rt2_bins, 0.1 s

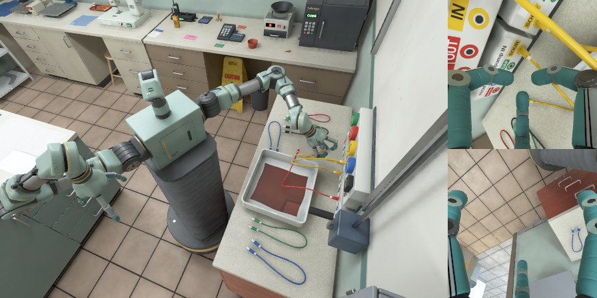R 218 -344 441, 0 0 -100, 57 82 0, 142, tips 0 -82 147, 71 41 147, -71 41 147. L 528 547 176, 61 37 -70, 13 -92 -37, 26, tips 0 21 133, 18 -11 133, -18 -10 132. Base. Camera 768 -232 1132, -50 35 -79, 65 76 -8

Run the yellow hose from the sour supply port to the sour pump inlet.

0 128 128 128 128 128 128 0 128 128 128 128 128 128 128 128 128 125 134 132 143 140 111 208 128 128 128 128 128 128 128 128 128 128 128 128
